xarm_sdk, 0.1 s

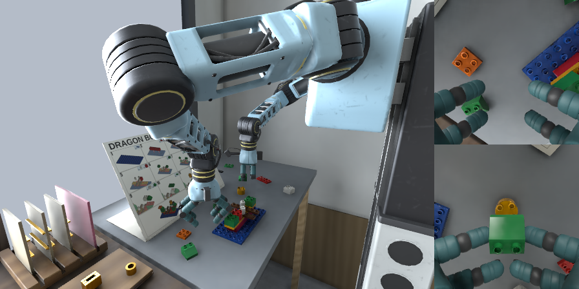R 347 -96 55, 0 -1 -100, 45 -89 1, 26, tips 19 -20 109, 19 21 109, -19 11 104, -19 -11 104. L 332 211 51, 0 0 -100, -69 -73 0, 41, tips 19 29 113, 19 -29 113, -19 -28 112, -19 27 112. Base. Camera 11 646 421, 52 -81 -26, -84 -54 0
right.set_servo_cartesian([347.3, -96.3, 55.2, 179.5, -0.1, 26.7])
right.set_gripper_position(195)
right.move_thumb(18.5, -20.4, 108.8)
right.move_index(18.6, 21.5, 109.2)
right.move_middle(-18.6, 10.6, 103.9)
right.move_ring(-18.6, -10.7, 104.0)
left.set_servo_cartesian([332.5, 211.2, 51.1, 179.8, 0.0, -43.4])
left.set_gripper_position(312)
left.move_thumb(18.6, 28.5, 112.7)
left.move_index(18.6, -28.6, 112.8)
left.move_middle(-18.6, -27.9, 112.1)
left.move_ring(-18.6, 27.5, 112.2)
base.move(0.0, 0.0, 0.0)

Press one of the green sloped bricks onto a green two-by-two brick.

right.set_servo_cartesian([317.7, -50.0, 64.9, 180.0, 0.1, 55.7])
right.set_gripper_position(80)
right.move_thumb(18.5, -12.6, 104.8)
right.move_index(18.6, 9.4, 102.2)
right.move_middle(-18.6, 10.4, 103.8)
right.move_ring(-18.6, -10.5, 103.8)
left.set_servo_cartesian([332.1, 211.4, 50.9, 179.9, -0.1, -43.6])
left.set_gripper_position(313)
left.move_thumb(18.6, 28.4, 112.7)
left.move_index(18.6, -29.0, 112.6)
left.move_middle(-18.6, -28.5, 112.2)
left.move_ring(-18.6, 27.7, 112.3)
base.move(-0.1, 0.1, 0.0)
